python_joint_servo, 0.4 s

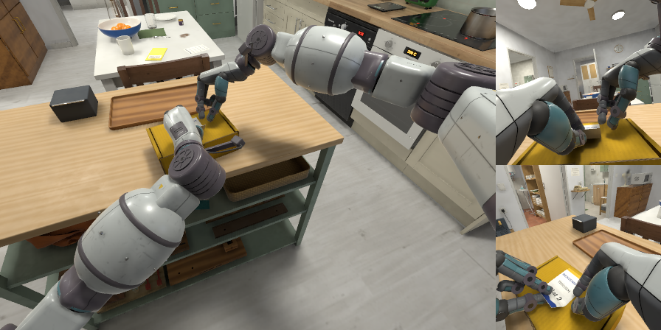R joints 104 48 -77 80 117 -56 -4, 818 -168 107, -34 46 -82, 82 58 -1, 0, tips 18 45 154, 24 70 155, 8 55 93. L joints 69 16 -59 113 -26 -80 86, 767 -108 104, 68 -25 -69, -73 -33 -60, 0, tips 21 -48 153, 25 -64 155, 9 -56 81. Torso joints 413. Base. Camera 216 -34 515, 63 -28 -72, -41 -91 0
right.servo_j([1.819, 0.846, -1.344, 1.401, 2.048, -0.980, -0.073])
right.gripper.move(0.000)
right.move_thumb(0.018, 0.045, 0.154)
right.move_index(0.024, 0.070, 0.155)
right.move_middle(0.008, 0.055, 0.093)
left.servo_j([1.199, 0.282, -1.034, 1.979, -0.455, -1.396, 1.507])
left.gripper.move(0.000)
left.move_thumb(0.021, -0.048, 0.153)
left.move_index(0.025, -0.064, 0.155)
left.move_middle(0.009, -0.056, 0.081)
torso.move(0.413)
base.move(0.000, 0.000, 0.000)

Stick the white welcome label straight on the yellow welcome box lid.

right.servo_j([1.812, 0.724, -1.327, 1.281, 2.090, -1.090, -0.219])
right.move_thumb(0.021, 0.046, 0.153)
left.servo_j([1.197, 0.283, -1.035, 1.976, -0.456, -1.391, 1.510])
left.move_thumb(0.024, -0.056, 0.150)
left.move_index(0.026, -0.057, 0.153)
left.move_middle(0.009, -0.056, 0.080)
